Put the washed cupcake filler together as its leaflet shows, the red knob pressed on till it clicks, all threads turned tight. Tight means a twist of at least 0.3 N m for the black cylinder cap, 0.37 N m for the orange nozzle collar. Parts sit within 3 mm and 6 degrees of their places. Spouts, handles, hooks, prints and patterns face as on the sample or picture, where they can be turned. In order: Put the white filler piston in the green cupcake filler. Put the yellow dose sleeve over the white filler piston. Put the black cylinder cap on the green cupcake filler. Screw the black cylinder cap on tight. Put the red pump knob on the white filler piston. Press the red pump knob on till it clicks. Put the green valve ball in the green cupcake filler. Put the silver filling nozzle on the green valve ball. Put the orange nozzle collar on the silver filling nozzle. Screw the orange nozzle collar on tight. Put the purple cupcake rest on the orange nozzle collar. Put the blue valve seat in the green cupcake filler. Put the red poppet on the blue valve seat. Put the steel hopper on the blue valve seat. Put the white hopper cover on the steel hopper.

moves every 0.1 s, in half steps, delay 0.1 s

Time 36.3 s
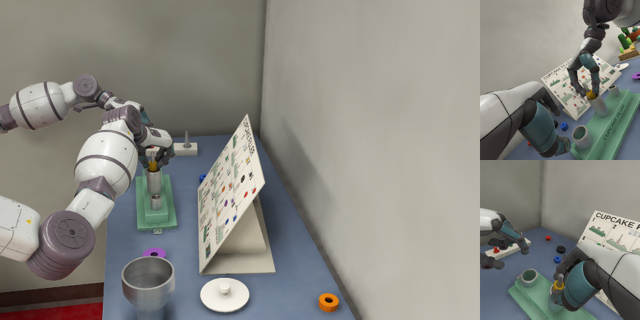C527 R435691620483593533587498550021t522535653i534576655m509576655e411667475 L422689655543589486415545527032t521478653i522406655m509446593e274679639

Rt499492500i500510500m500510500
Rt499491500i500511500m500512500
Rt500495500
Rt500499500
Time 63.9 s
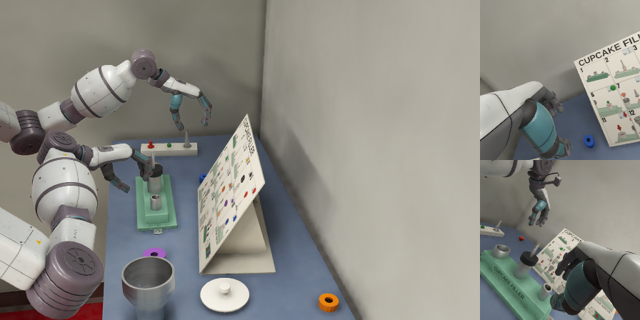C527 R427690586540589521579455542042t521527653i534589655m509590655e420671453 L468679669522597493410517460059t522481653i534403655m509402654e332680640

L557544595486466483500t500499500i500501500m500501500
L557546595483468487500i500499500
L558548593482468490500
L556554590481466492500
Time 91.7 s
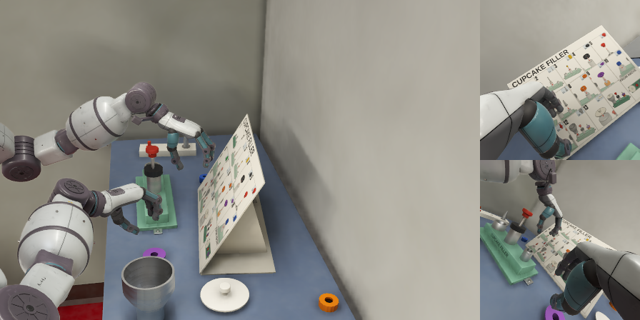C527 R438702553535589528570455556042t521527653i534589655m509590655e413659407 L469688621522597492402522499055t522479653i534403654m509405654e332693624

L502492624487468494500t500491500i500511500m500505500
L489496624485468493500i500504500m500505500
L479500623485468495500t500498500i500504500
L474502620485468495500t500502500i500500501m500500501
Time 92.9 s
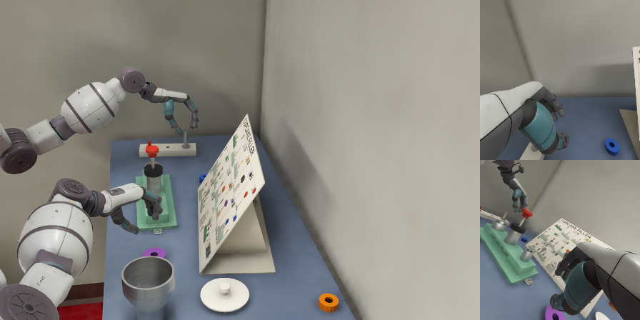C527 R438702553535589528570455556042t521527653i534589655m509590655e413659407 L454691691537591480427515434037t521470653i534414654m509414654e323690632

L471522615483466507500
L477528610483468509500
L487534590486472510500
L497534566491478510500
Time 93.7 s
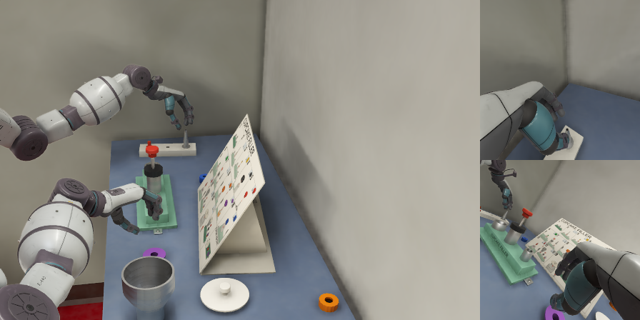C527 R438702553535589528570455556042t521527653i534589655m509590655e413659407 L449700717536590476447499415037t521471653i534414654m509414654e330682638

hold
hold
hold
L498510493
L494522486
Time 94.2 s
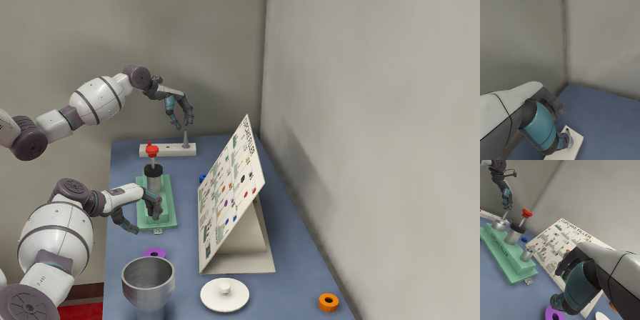C527 R438702553535589528570455556042t521527653i534589655m509590655e413659407 L449701716536590477447499415037t521471653i534414654m509414654e330683638

L496530486
L502530492
L507532498
L507534496
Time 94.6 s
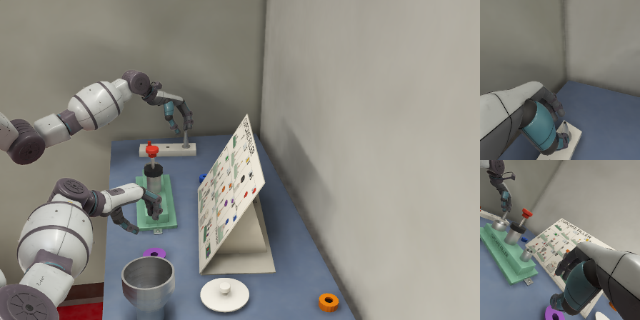C527 R438702553535589528570455556042t521527653i534589655m509590655e413659407 L449707714536590477447499415037t521471653i534414654m509414654e328685635

L507532496
L506532495
L505530497
L505526497
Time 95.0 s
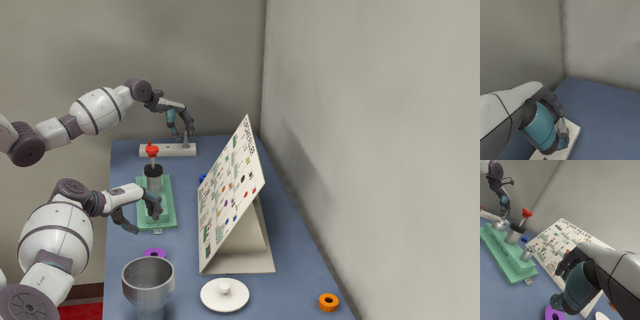C527 R438702553535589528570455556042t521527653i534589655m509590655e413659407 L450713714536590477447499415037t521471653i534414654m509414654e329686634

L504516499
hold
hold
hold
Lt500497500i500502500m500503500
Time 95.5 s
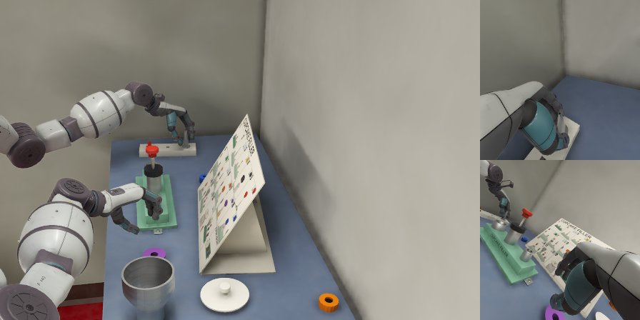C527 R438702553535589528570455556042t521527653i534589655m509590655e413659407 L451715714536590477447500415037t521470653i534414654m509414654e329687633

Lt500496500i500504500m500504500
Lm500504500
Lt500497500i500504500m500504500
Lt500497500i500504500m500504500
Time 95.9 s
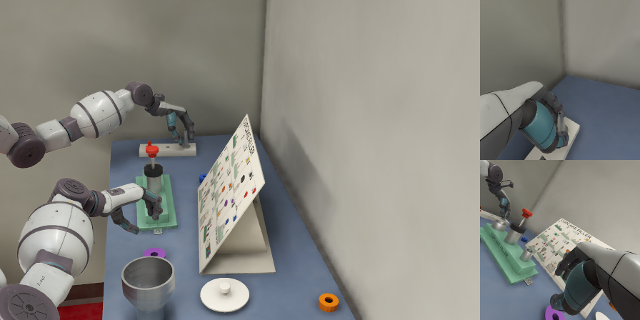C527 R438702553535589528570455556042t521527653i534589655m509590655e413659407 L451715714536590477447500415027t522466653i534418654m509419654e329687633

Li500504500m500504500
Lt500497500i500504500m500504500
Lt500497500i500504500m500504500
Lt500497500i500504500m500504500
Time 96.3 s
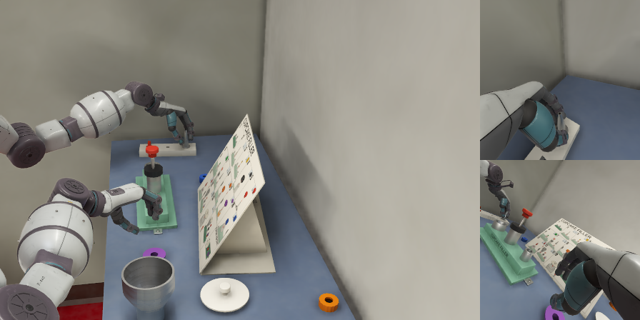C527 R438702553535589528570455556042t521527653i534589655m509590655e413659407 L451715714536590477447500415019t522463653i534423654m509424654e329687633

Lt499497500i500504500m500504500
Lt499497500i500504500m500504500
Lt500497500i500505500m500504500
Lt500499500i499500500m500505500
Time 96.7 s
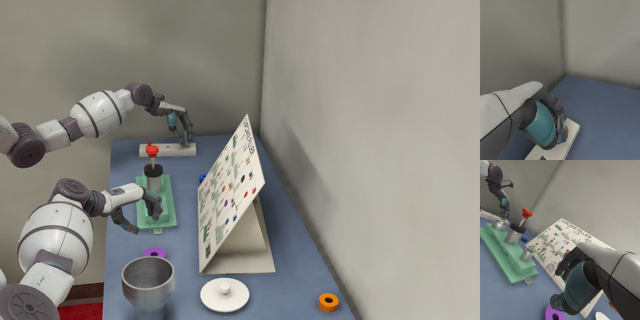C527 R438702553535589528570455556042t521527653i534589655m509590655e413659407 L451715714536590477447500415013t521461653i534427655m509428655e329687633

Li500501500m500500499
Lt500495499i500502499m500501499
Lt501492498i500504499m500502498
L501486498t501494498i499503499m500502499
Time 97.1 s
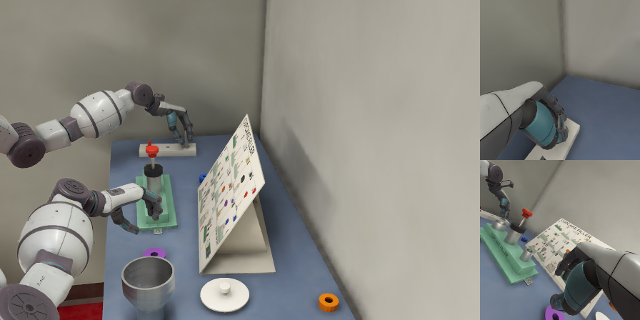C527 R438702553535589528570455556042t521527653i534589655m509590655e413659407 L451715714536590477447499415012t521460653i534428655m509428654e329687633

L499462498500502500500t501493498i499504499m500503499
L500434485500508500500m500504499
L498416464500516500500
L500414437500520500500t500493499
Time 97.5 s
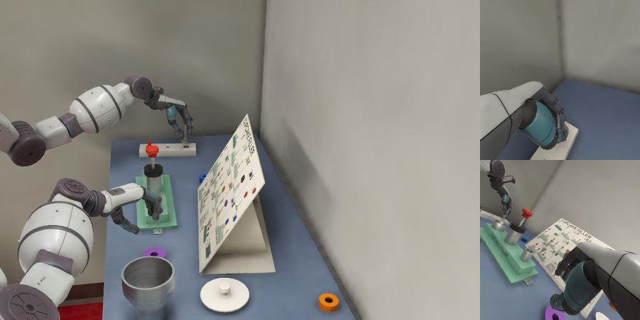C527 R438702553535589528570455556042t521527653i534589655m509590655e413659407 L451704710535590475443500418011t522459653i534428655m509429654e329685635

L502422419500522500500t500492498i499505498m499504498
L506432406500524500500t501491498
L509440400498524501500m499505498
L512446397498524501500i499505499m500505498
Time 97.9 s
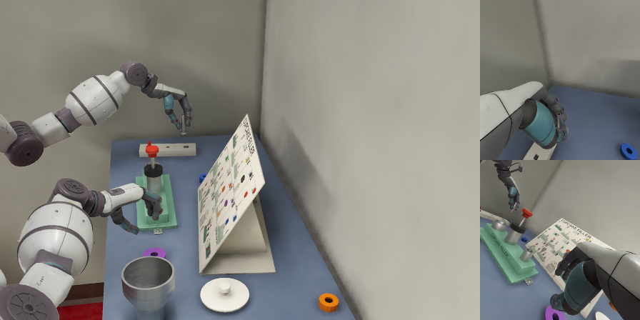C527 R438702553535589528570455556042t521527653i534589655m509590655e413659407 L451689693531591471431500427011t521459653i534428654m509429654e327686635

L513452395498522499500
L512456391498522499500e514512481
L512460391498524501500e519510479
L513464387498524501500e520508481
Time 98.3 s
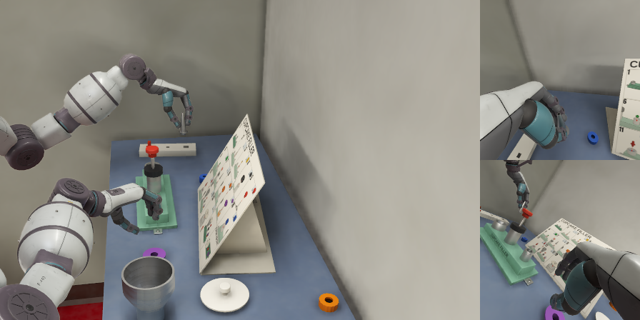C527 R438702553535589528570455556042t521527653i534589655m509590655e413659407 L453680672526590467421500438011t521459653i534428655m509429654e329689631

L515468388498524499500e518506481
L512474386498522499500
L512476386498524499500
L508480383498524501500
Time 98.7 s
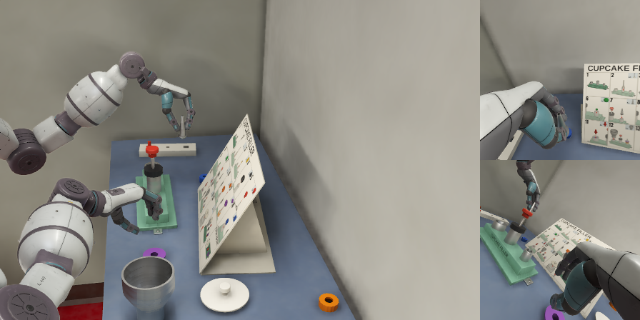C527 R438702553535589528570455556042t521527653i534589655m509590655e413659407 L456674649521590463413500451011t521459653i534428655m509429654e332690627

L504486382498524501500
L499492385498522499500
L496498384498522499500
L487506385499522502500
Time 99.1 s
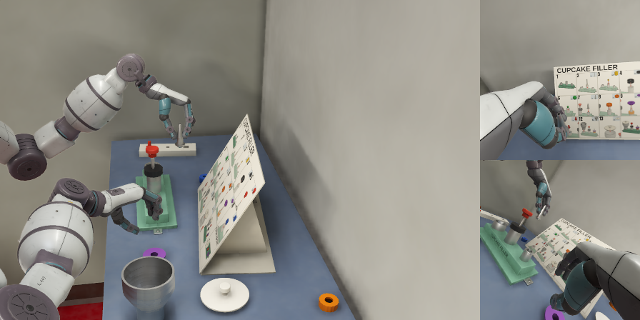C527 R438702553535589528570455556042t521527653i534589655m509590655e413659407 L455672623514590459406500467011t521459653i534428655m509429654e334693622

L480514387499522502500
L469530395498522501500e481532461
L460542404498522499500e466538460
L452558418498522499500e450540466
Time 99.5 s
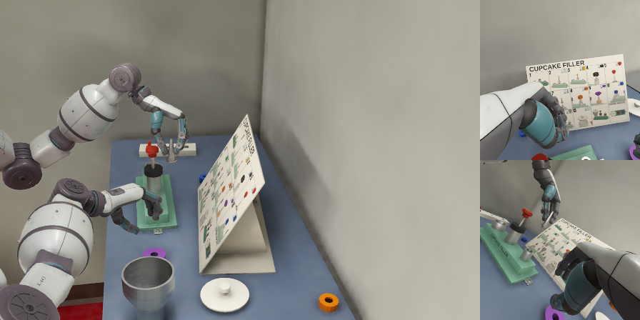C527 R438702553535589528570455556042t521527653i534589655m509590655e413659407 L450677605509590458402500479011t521459653i534428655m509429654e331699615

L450572437498522499500e439536473
L458574460498520501500e441528480
L473566479498516501500
L488548492500510500500
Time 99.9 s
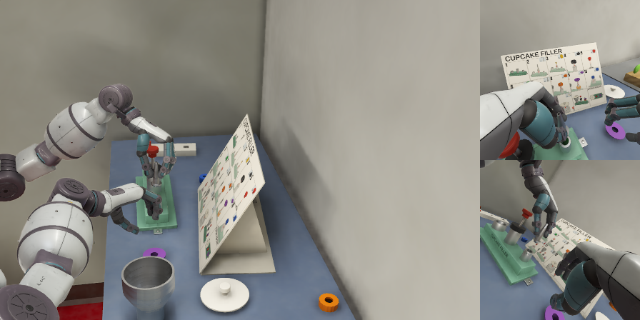C527 R438702553535589528570455556042t521527653i534589655m509590655e413659407 L441692595503590457400500493011t521459653i534428655m509429654e319705611

hold
L500506500
hold
hold
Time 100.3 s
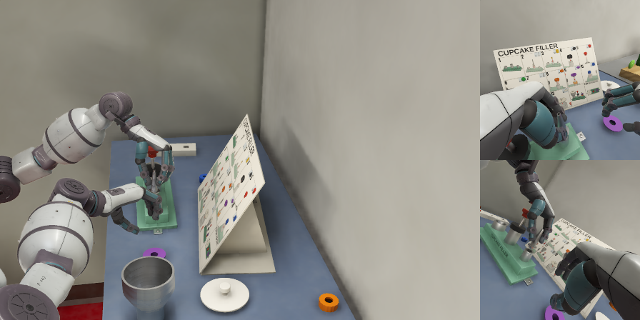C527 R438702553535589528570455556042t521527653i534589655m509590655e413659407 L441694595502590457400500494011t521459653i534428655m509429654e318706610

hold
L502508501502500499500
L502514501507500496500
L502518501507500496500
L500514500
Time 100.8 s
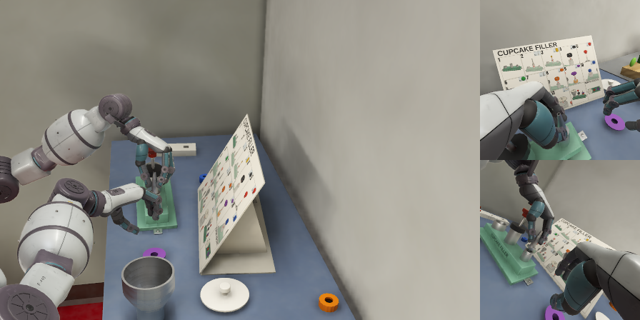C527 R438702553535589528570455556042t521527653i534589655m509590655e413659407 L441696595504592460400502495011t521459653i534428655m509429654e316706610

L500516500
L500516500
hold
L500504500
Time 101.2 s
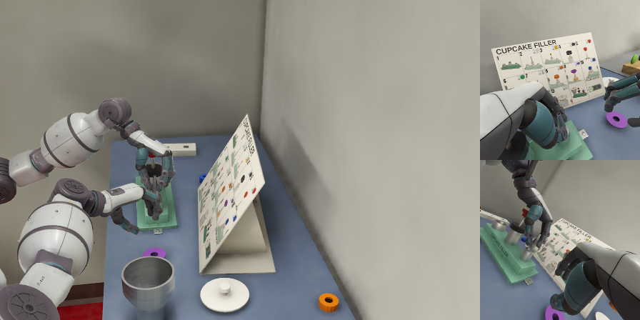C527 R438702553535589528570455556042t521527653i534589655m509590655e413659407 L441699595504592460400502495011t521459653i534428655m509429654e315707609

L500502500
hold
hold
L500502500500498500500t500495499i500503499m500502499
L500502500500494500500t499500500i500501500m500500501
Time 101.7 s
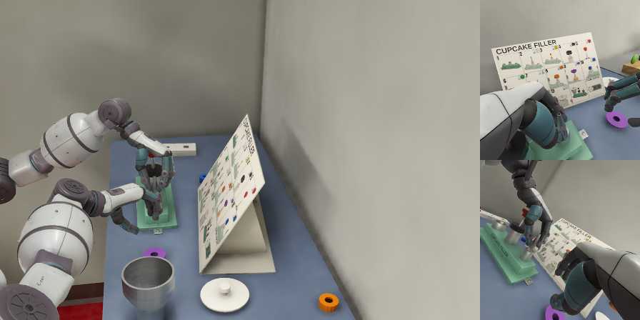C527 R438702553535589528570455556042t521527653i534589655m509590655e413659407 L441699595505592460400502494011t521460653i534428655m509429654e315707609

L500502500500492500500t500501500i500499500m500499500
L500502500500492500500m500499500
Lt500501500i500499500m500498500
L500500500t500501500i500498500m500498500
